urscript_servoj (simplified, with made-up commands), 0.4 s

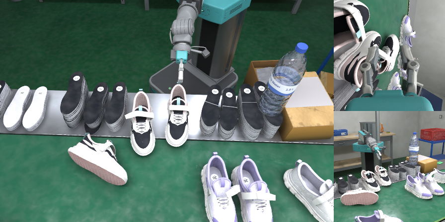R joints -35 17 17 15 -31 -108, 595 409 1019, 62 60 -50, 36 35 86, 32. Torso joints 617. Camera 1086 860 1732, -40 -43 -81, -73 68 0
servoj([-0.6042, 0.017, 0.017, 0.2665, -0.5475, -1.8827])
rq_move(139)
set_torso([0.617])

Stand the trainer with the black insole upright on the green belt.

servoj([-0.6038, 0.016, 0.016, 0.2789, -0.5288, -1.8937])
set_torso([0.569])
